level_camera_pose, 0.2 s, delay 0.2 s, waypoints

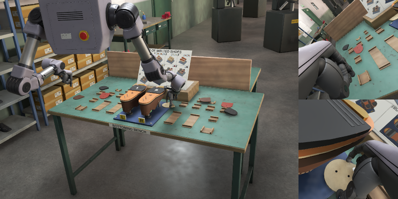R 82 825 1797, -19 98 -3, -11 1 99, 45, tips 15 5 121, 24 87 122, 5 44 74, -11 40 66, -27 38 60. L -564 617 1737, 3 99 15, -37 15 -92, 0, tips 21 -44 80, 20 -47 125, 5 -44 75, -11 -40 66, -27 -38 60. Base. Camera 837, -3 40 92, 100 7 0
R520706699481598497489501599045t500500500i500500500m500500500r500500500l500500500 L359654684503599515463515408000t500500500i500500500m500500500r500500500l500500500 B500500500

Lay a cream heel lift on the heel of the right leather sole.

R520707699481598497489501599027t500506493i500495493 Lt501500499i500499500
